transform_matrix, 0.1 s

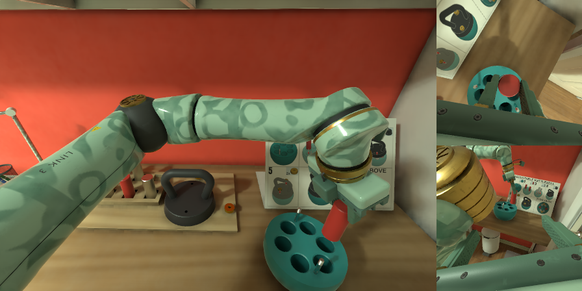R 107 -347 282, 80 57 -19, 59 -72 35, 110. L 509 -102 211, 26 -33 -90, -79 -62 0, 35. Base. Head 22 31. Camera 191 33 500, 79 32 -52, 37 -93 0
right matrix: -0.065 0.594 0.802 0.107 0.396 -0.722 0.568 -0.347 0.916 0.354 -0.188 0.282; gripper: 0.110
left matrix: 0.559 -0.786 0.264 0.509 -0.711 -0.619 -0.334 -0.102 0.426 -0.001 -0.905 0.211; gripper: 0.035
base: 0.000 0.000 0.000
head: 0.381 0.544

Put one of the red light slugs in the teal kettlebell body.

right matrix: -0.065 0.594 0.802 0.107 0.396 -0.722 0.567 -0.346 0.916 0.354 -0.189 0.282
left matrix: 0.558 -0.786 0.266 0.508 -0.709 -0.618 -0.340 -0.102 0.432 0.001 -0.902 0.186; gripper: 0.027
